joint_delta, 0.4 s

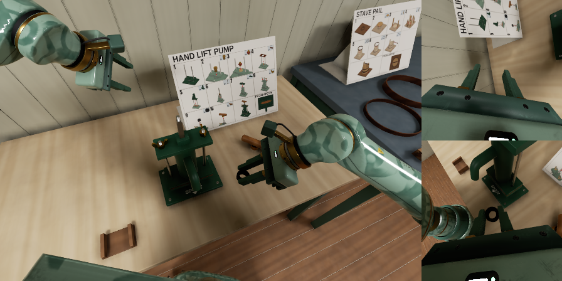R joints 51 39 -57 121 -124 82 -54, 379 -35 164, -6 66 -75, 100 10 0, 27. L joints 107 71 -95 120 -132 70 -55, 542 300 300, 63 -14 -76, -77 -2 -63, 50. Torso joints 315. Base. Head 9 52. Camera 149 12 583, 61 10 -79, 16 -99 0

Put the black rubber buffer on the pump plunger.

R647401508467539603540499 L500501500500501499499500 B500500500
